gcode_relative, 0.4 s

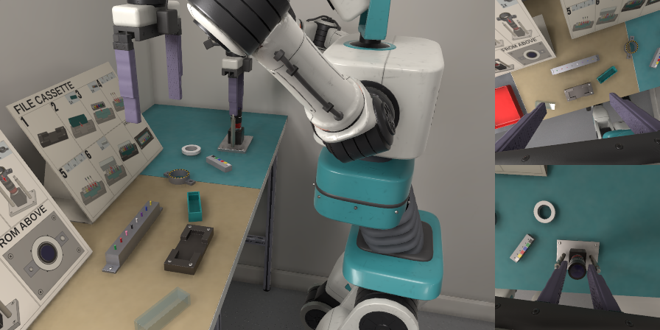R 464 -275 981, 0 0 -100, 7 -100 0, 41. L 399 267 1170, 0 0 -100, 0 -100 0, 128. Base. Camera 0 879 1404, 31 -84 -44, -94 -35 2

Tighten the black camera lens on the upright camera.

T1 G91 G1 X0.1 Y-0.4 Z0.1 A0.1 B0.0 C22.2 S2.3
